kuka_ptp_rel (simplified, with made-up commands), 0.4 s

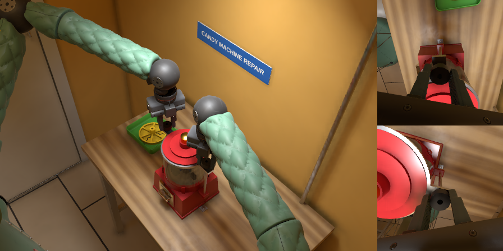R joints 111 41 -92 113 109 -95 -135, 668 -103 265, 0 0 -100, 47 -88 0, 31. L joints 131 36 -116 112 120 -79 139, 669 93 266, -1 0 -100, 96 -29 0, 31. Torso joints 440. Base. Camera 206 -578 1121, 44 53 -73, 77 -63 1

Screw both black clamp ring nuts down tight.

R: PTP_REL {A1 2.44, A2 -0.08, A3 -3.14, A4 -0.06, A5 1.30, A6 2.24, A7 34.46}
R: GRIP(17.6)
L: PTP_REL {A1 -4.46, A2 1.43, A3 5.51, A4 -0.14, A5 -2.83, A6 -3.79, A7 -33.55}
L: GRIP(17.6)
